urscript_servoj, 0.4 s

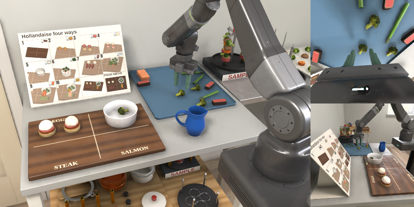R joints -11 56 76 0 48 63, 625 46 58, 0 0 -100, -78 -62 0, 43. Torso joints 517. Base. Camera -384 551 696, 78 -30 -55, -34 -94 3
servoj([-0.1960, 0.9733, 1.3316, -0.0001, 0.8365, 1.0959])
rq_move(155)
set_torso([0.517])
set_base([0.000, 0.000, 0.0000])

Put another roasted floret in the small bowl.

servoj([-0.1951, 0.9845, 1.3313, -0.0005, 0.8268, 1.0560])
